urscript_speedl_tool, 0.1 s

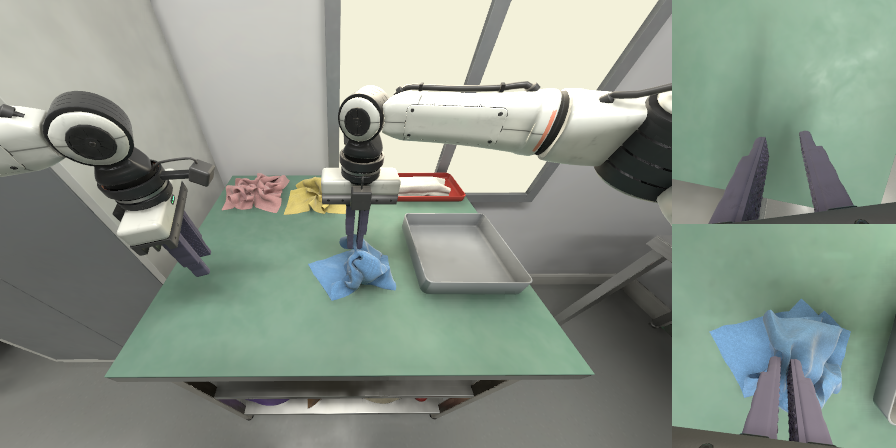R 41 358 331, 0 100 0, 100 0 0, 9. L -260 346 269, 0 100 10, 30 10 -95, 34. Base. Head 0 43. Camera 455, 0 68 73, 100 0 0

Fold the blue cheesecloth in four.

speedl(in_tool([-0.006, -0.008, 0.120, 0.00, 0.00, 0.00]), a=5) # right
rq_move(245) # right
speedl(in_tool([0.000, 0.000, 0.000, 0.00, 0.00, 0.00]), a=5) # left
rq_move(187) # left
set_base([0.000, 0.000, 0.00])
set_head([0.00, 0.00])
